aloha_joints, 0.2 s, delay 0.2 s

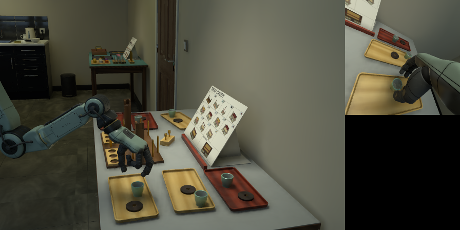R joints 42 17 106 -4 -87 6, 520 -384 103, -1 1 -100, 66 -75 -1, 57, tips 20 18 149, 31 95 150, 8 94 150, -13 48 80. Torso joints 645. Base. Camera 20 -1316 648, 55 78 -31, 82 -57 2
[0.728, 0.295, 1.848, -0.066, -1.513, 0.101, 0.50, 0.020, 0.018, 0.149, 0.031, 0.095, 0.150, 0.008, 0.094, 0.150, -0.013, 0.048, 0.080, 0.645, 0.000, 0.000, 0.000]

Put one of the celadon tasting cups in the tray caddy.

[0.742, 0.298, 1.795, -0.074, -1.450, 0.106, 0.50, 0.020, 0.017, 0.149, 0.031, 0.095, 0.149, 0.008, 0.094, 0.150, -0.013, 0.049, 0.080, 0.645, 0.000, 0.000, 0.000]
